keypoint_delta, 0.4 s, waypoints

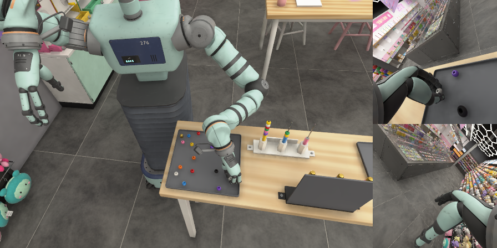R -323 341 348, 0 100 0, -3 0 -100, 81, tips 13 -10 103, 18 89 104, 3 90 105. L 86 775 361, 0 100 0, -57 0 82, 10, tips 13 -27 105, 20 -49 106, 6 -50 106. Base. Camera 1592, -7 78 62, 100 9 0

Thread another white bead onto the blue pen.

R500500500 L500502500501499497496500505t500499500i500501500m500502499 B500500500
